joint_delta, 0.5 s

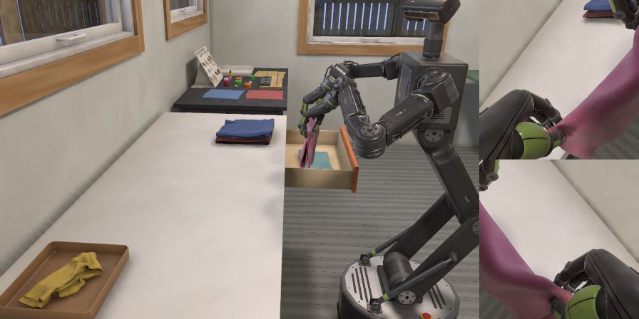R joints 73 43 -74 128 47 -89 65, 438 -105 1004, 2 -6 -100, 97 23 1, 3, tips 17 44 121, 22 64 126, 4 61 126, -13 55 122, -27 56 109. L joints 60 38 -60 128 43 -96 54, 436 104 1003, 2 7 -100, -96 29 0, 3, tips 15 -54 122, 20 -73 125, 3 -72 125, -13 -67 122, -28 -68 109. Torso joints 455. Base. Camera 504 1680 1534, 13 -92 -38, -99 -14 0

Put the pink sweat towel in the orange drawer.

R500500500501500499501497t502525487i499479492m501487494r500499500l500500500 L500500500501500499501497t504473483i500520495m501512496r500500500l500500500 B498368500
